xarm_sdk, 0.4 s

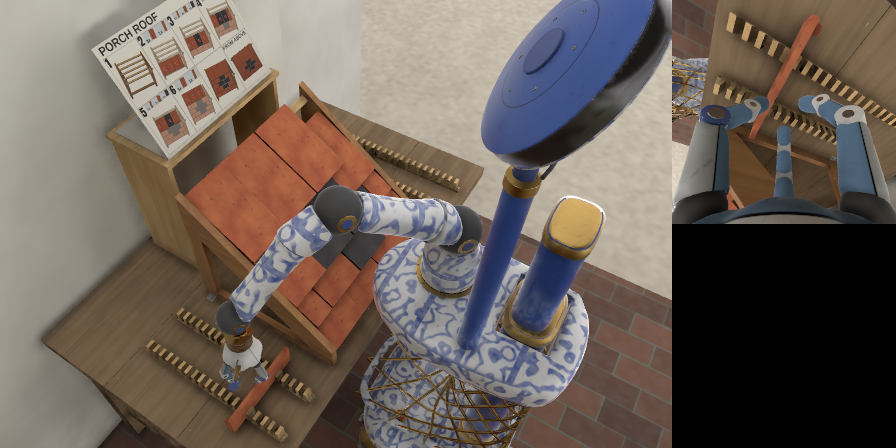R 367 446 853, -1 2 -100, 100 -5 -1, 40, tips 0 -28 147, 24 14 147, -24 14 147. Base. Camera -151 847 2173, 34 -53 -78, -85 -53 -1
arm.set_servo_cartesian([366.9, 446.4, 852.6, -179.2, -1.3, 87.1])
arm.set_gripper_position(237)
arm.move_thumb(0.0, -27.9, 146.9)
arm.move_index(24.0, 13.8, 146.8)
arm.move_middle(-24.1, 14.1, 147.0)
base.move(0.0, 0.0, 0.0)

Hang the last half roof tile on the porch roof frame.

arm.set_servo_cartesian([362.2, 466.2, 812.2, -180.1, 0.3, 88.8])
arm.set_gripper_position(241)
arm.move_thumb(0.0, -27.7, 146.2)
arm.move_index(24.1, 13.8, 146.9)
arm.move_middle(-24.7, 13.6, 147.1)
